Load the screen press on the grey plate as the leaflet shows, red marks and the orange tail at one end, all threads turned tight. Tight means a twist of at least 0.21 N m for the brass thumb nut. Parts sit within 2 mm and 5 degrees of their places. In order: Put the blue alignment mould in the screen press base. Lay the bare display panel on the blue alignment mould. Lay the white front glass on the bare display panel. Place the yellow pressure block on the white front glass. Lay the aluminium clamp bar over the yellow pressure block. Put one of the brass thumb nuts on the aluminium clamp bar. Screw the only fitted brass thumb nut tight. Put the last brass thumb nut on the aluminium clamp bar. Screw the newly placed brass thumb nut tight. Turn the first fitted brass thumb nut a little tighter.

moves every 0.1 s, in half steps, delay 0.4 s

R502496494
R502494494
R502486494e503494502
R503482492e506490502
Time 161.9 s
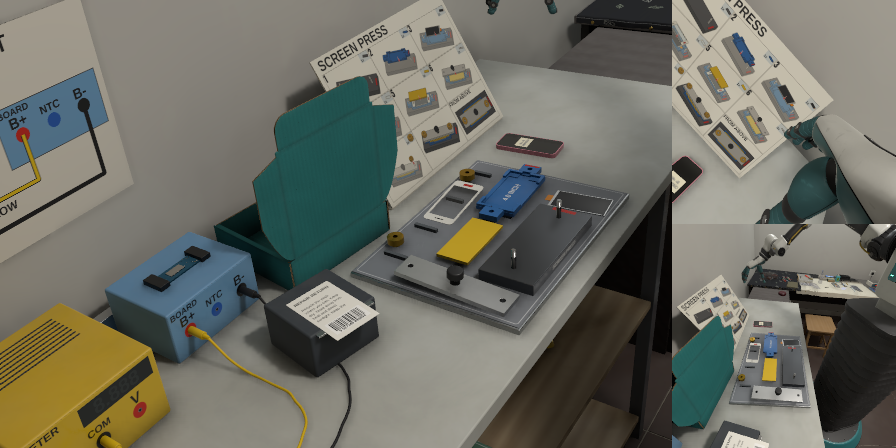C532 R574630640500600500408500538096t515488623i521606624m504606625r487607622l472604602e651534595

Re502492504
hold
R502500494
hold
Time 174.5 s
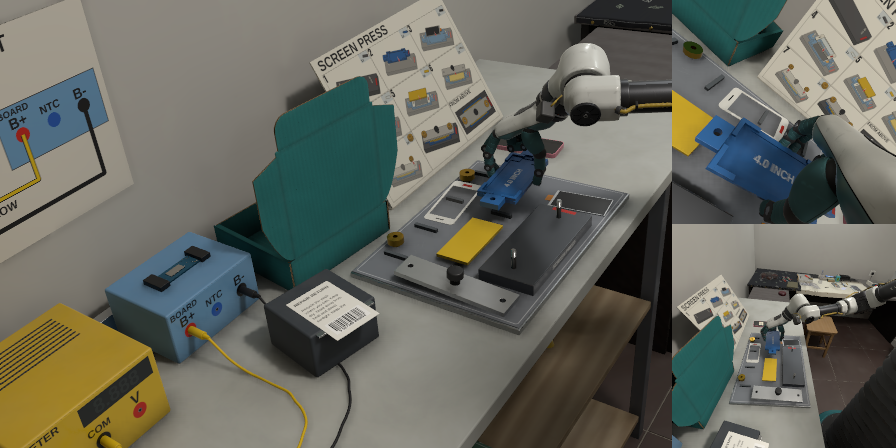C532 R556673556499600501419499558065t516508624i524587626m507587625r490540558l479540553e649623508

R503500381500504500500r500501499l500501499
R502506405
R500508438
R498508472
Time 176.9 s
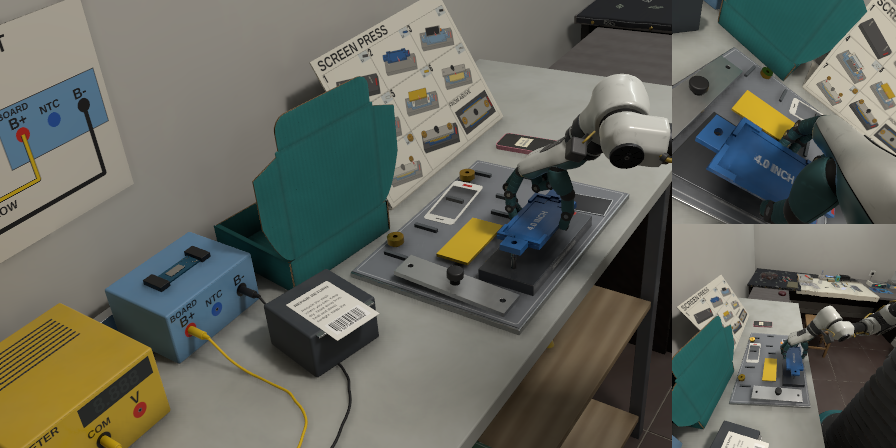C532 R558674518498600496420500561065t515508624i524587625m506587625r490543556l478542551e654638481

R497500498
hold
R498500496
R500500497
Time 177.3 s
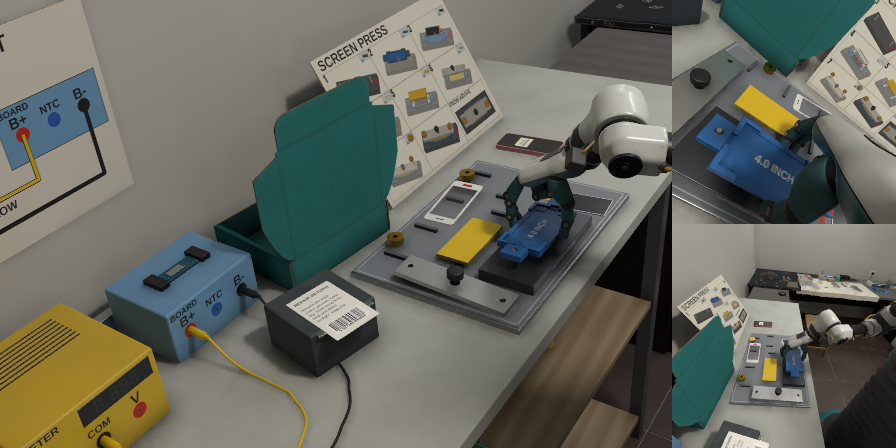C532 R558677518498600496420500561065t515508624i524587625m506587625r490543556l478542551e654639480

hold
R500500497
R498502499
hold
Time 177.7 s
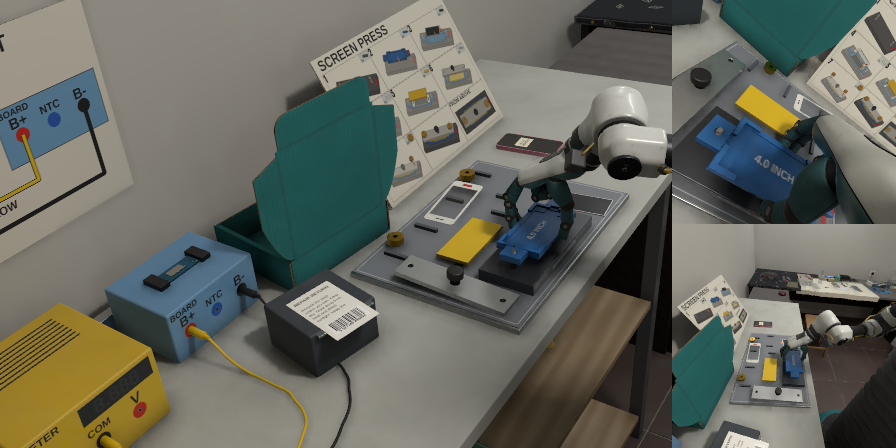C532 R558678518498600497420500561065t515508624i524587625m506587625r490543556l478542551e654639479

hold
hold
R500502497
R500508497
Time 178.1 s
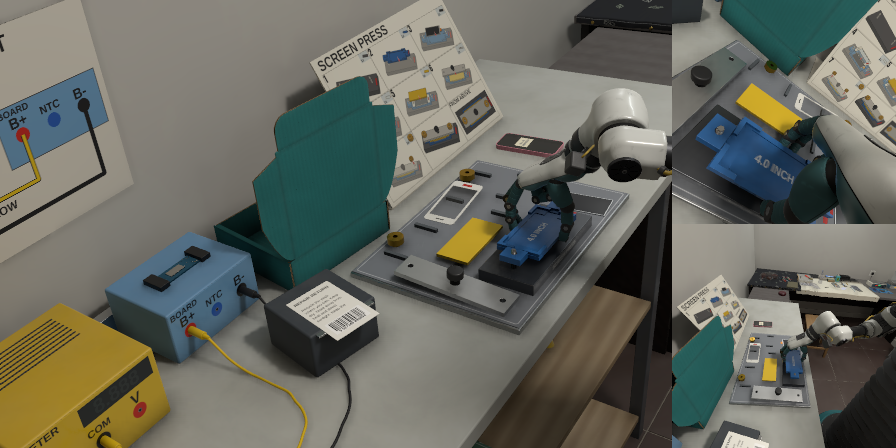C532 R558678518498600497420500561065t515508624i524587625m506587625r490543556l478542551e654639479

R500512497
R498510499
hold
hold
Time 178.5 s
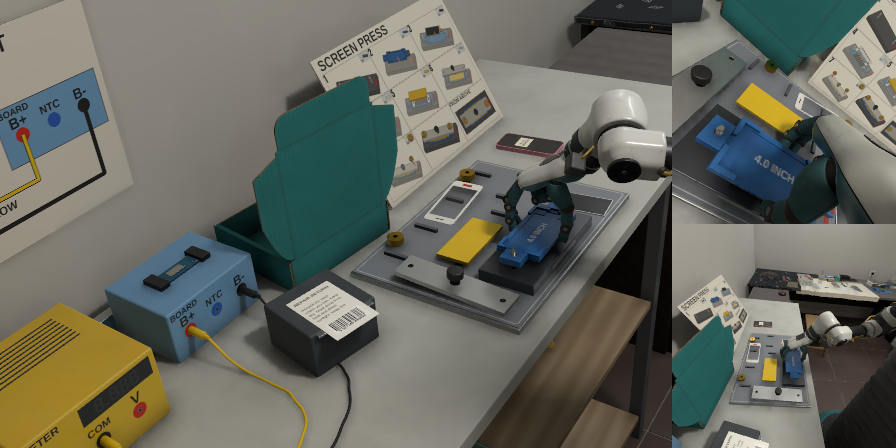C532 R558680518498600497420500561065t515508624i524587625m506587625r490543556l478542551e654639478

hold
R498504499t500516499i500493500m500492499
Rt500506500i500498500m500497500
Rt500499500i500501500m500501500
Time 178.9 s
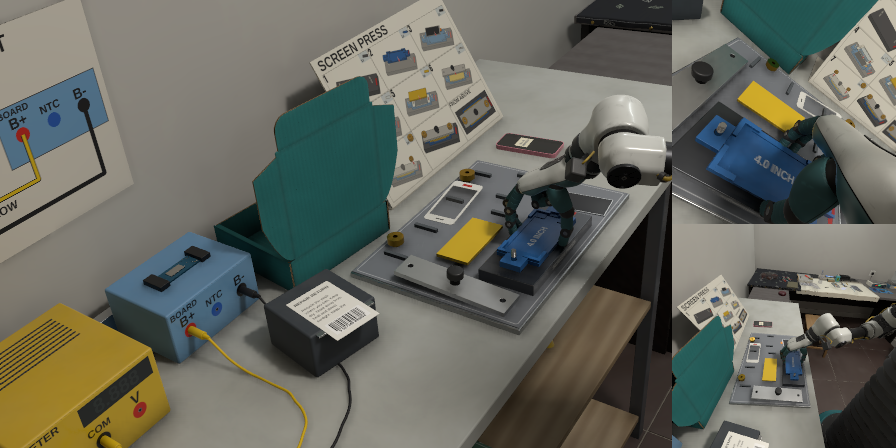C532 R558680518497600497420499560065t515507624i524587625m506587625r490543556l478542551e654639477

Rt500497500i500503500m500504500
R501504498t500496500i500505500m500506500
Rt500492500i500507500m500509501r500499502l500498504
Rt500491500i500504500m501509501r500498506l500499503
Rm501509501r500499504l501498506
Rt500499500m501509501
R497500500t500502500m501509501r500500502l500500503
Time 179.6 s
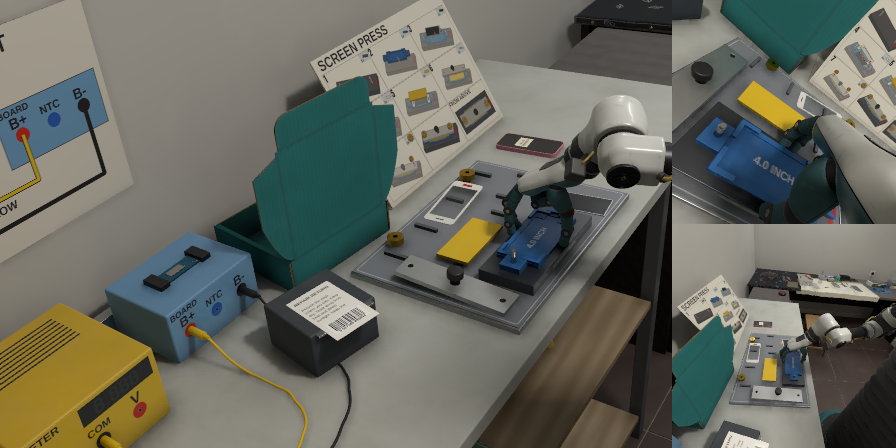C532 R558681518497600497420500560070t515505624i524591625m506590624r490543556l478542551e654639478

R497494500m501510500l500500502
R497478500r500500502
R498462499501500498500m500498500r500500502
R500456497504500498500m499494500r500500502l501500501
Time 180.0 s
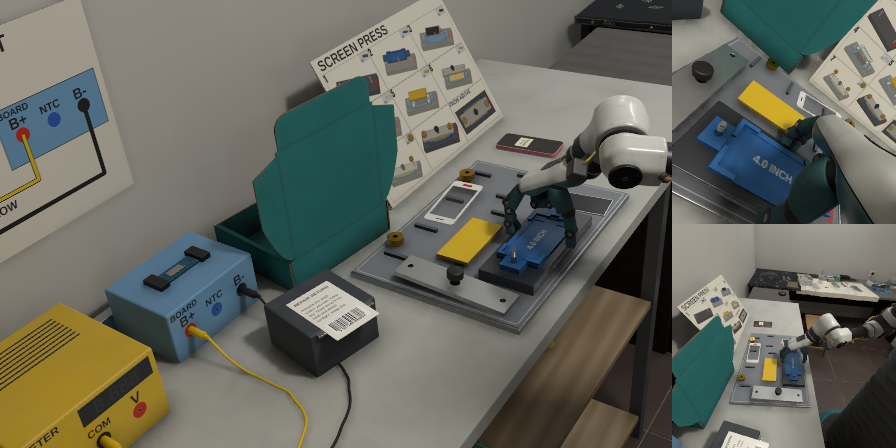C532 R558681518497600497420499561081t515497624i524594625m506592625r490541561l478539556e654639477

R500462497505500496500m499494500r500500502l501500501
R500474497
Rr500499501
hold
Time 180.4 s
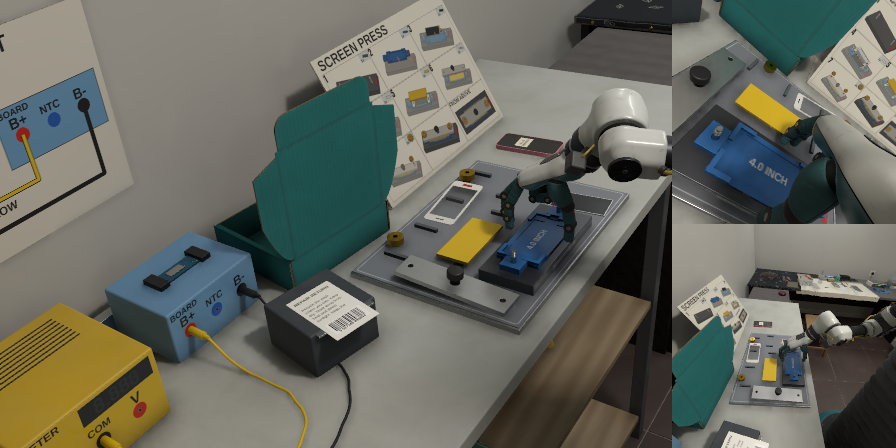C532 R558677519498600497420500561083t515499624i524594625m507601625r490541563l478539558e654639479

R498500499r500499501
hold
hold
hold
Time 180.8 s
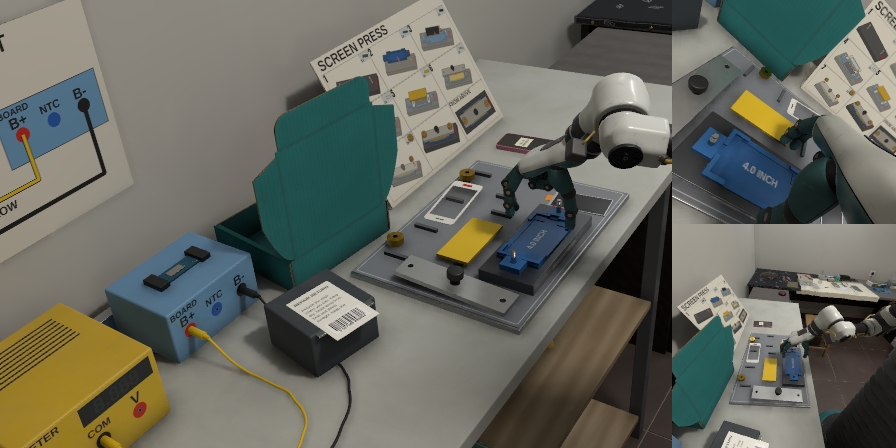C532 R558672518499600499420500561081t515499624i524594625m506595625r490541565l479539559e653639480

Rt500499500i499502500m500494499
Rt500496500i496506500m499473492
Rt500492499i493509499m499458474
Rt500491499i493509498m500460458
Rt500493499m500476460
hold
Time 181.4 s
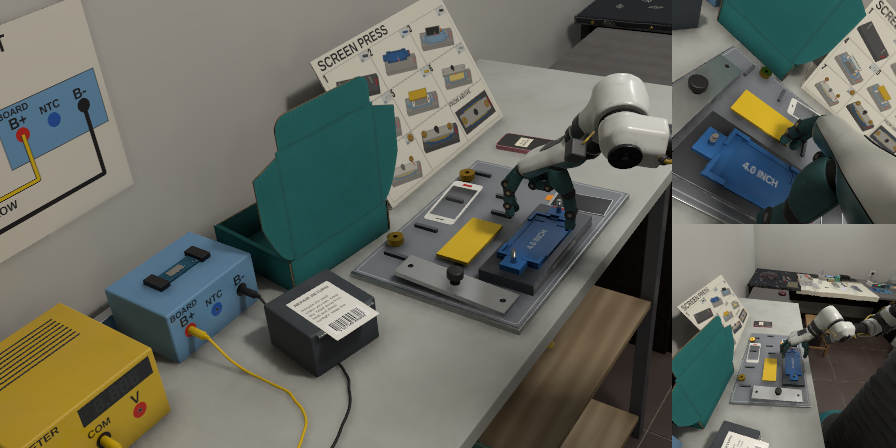C532 R558672518499600499420500561080t515499624i523594625m506594625r490540566l479539559e653639480

Rm501498493
Rm501499497
hold
hold
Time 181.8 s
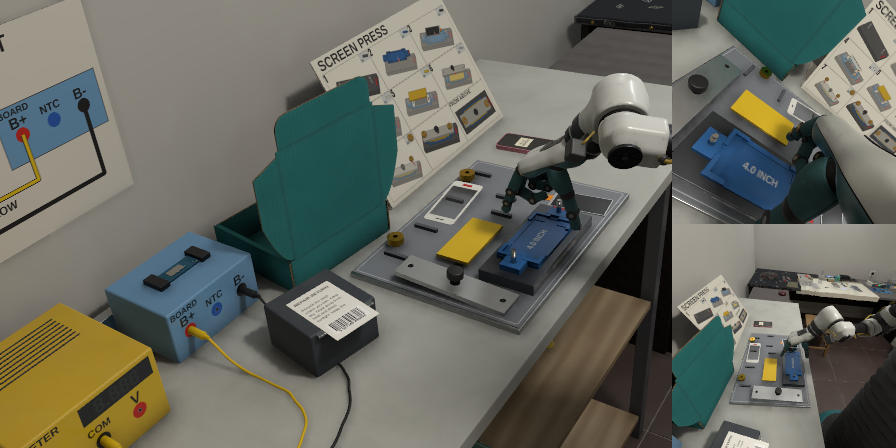C532 R558672518499600499420500561072t515489623i516605624m505546584r490540566l479539559e653639480

R496498505500482497500t500506502i499488502
R495500514500462497500t500511501i499482498
R496502526498438496500t500511501i500484497
R495506534495422496500t500511499i500487487
R494504538494414495500t500509495i500495493
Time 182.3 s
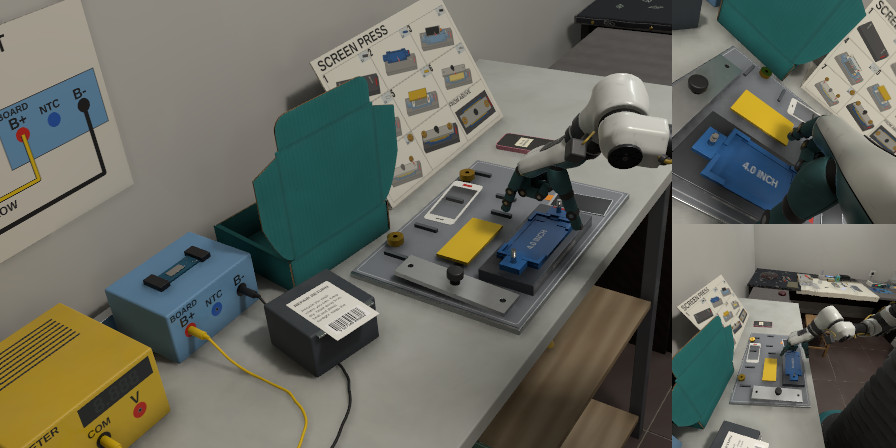C532 R558672518499600499420500561072t515488623i515606624m507543575r490540566l479539559e653639480

R497502538494416495500t500511488i500497492
R515500541491420496500t501511489i501500500
R537500544489426495500t501513499i502490496m500500498r500500498l500500499
R557498551486430492500t500499501i501498497m500500499r501500500l500500501
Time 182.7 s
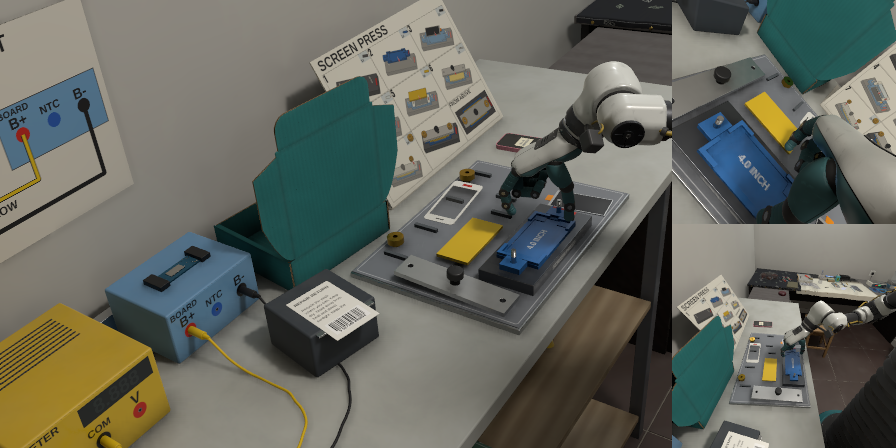C532 R558673523503600498404503527049t515500624i515585620m507543575r490540566l479539559e657628498

R572500560483426493500t500500495i500500497r500500501
R579504565480424493500t500506495i500496500m500500499r500500499l500500499
R575518560480430493500t499501495i499500499m500500501r499500500l501500500
R565530547480440493500t500506501i501492497m500500499r500500498l500500498
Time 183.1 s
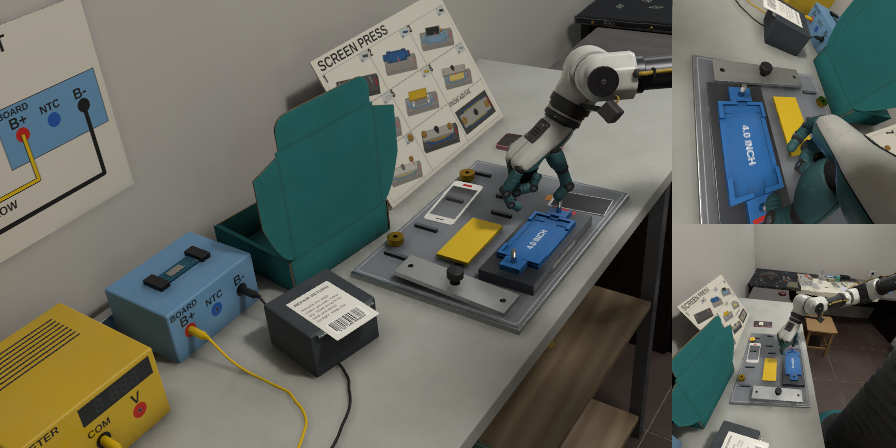C532 R561675531508600495404507473032t516515614i516580614m507543574r490540566l479539559e654613516

R549534531485454494500t500495498i500505499m500500501r500500501l500500501
R533526519489468495500t500501499i500499500m500500499r500501500l500500499
R520514507495482496500t500495497i499506501m500500501r500500501l500500501
hold
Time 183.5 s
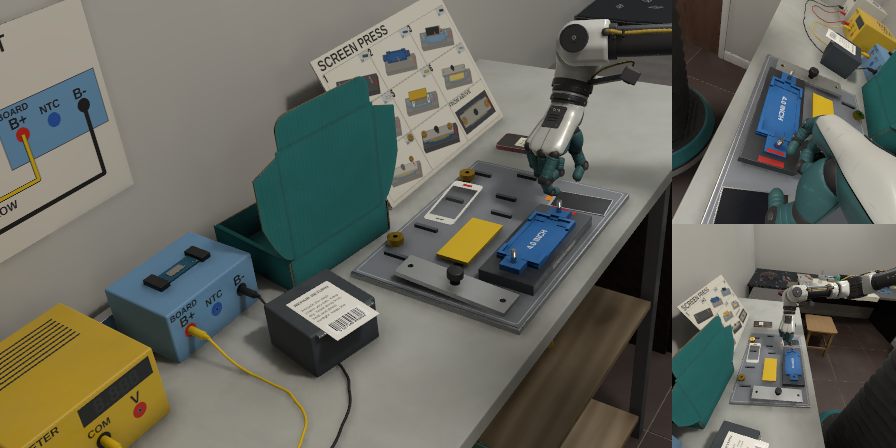C532 R576676544516598490428505431025t516519611i516575611m507543573r490540565l479539559e645610521

hold
hold
R500496497
hold
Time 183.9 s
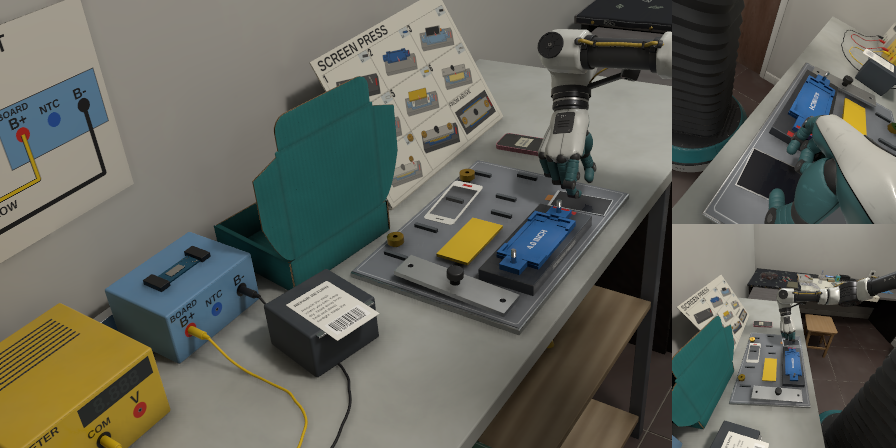C532 R583682549521597486446500416028t515517610i516576610m507543573r490540565l478539559e631614519

R500500497
R501512496
R501524496
R500530497
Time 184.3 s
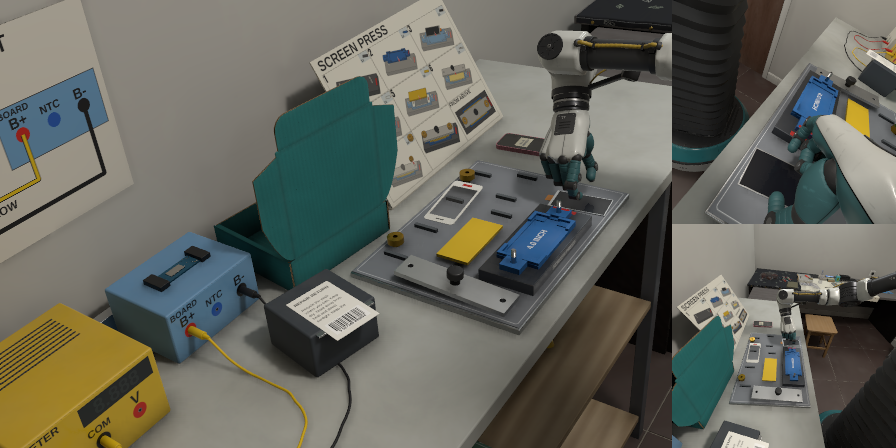C532 R584682549522597487447500415032t516514609i515579610m507543574r490540566l478539560e631614519

R500528497
R500520497500500500500
R501512496
hold
